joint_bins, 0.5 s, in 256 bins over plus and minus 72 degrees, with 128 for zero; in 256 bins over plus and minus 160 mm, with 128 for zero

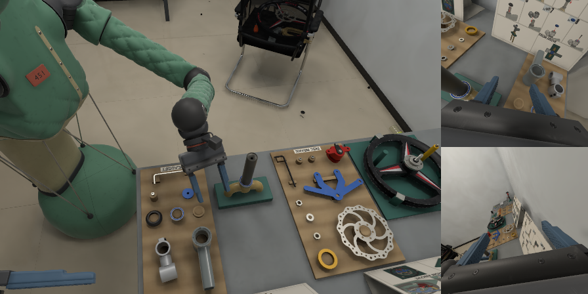R joints 141 -8 111 112 -64 -97 73, 699 -599 448, 91 33 -23, 30 -94 -16, 110. L joints 59 8 -55 106 -138 79 25, 754 -247 123, 47 -58 -66, -78 -63 1, 66. Torso joints 505. Base. Camera 816 -569 772, -10 58 -81, 97 23 5

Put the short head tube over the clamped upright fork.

128 128 128 128 128 128 128 255 130 116 123 118 120 126 131 153 128 128 128 128
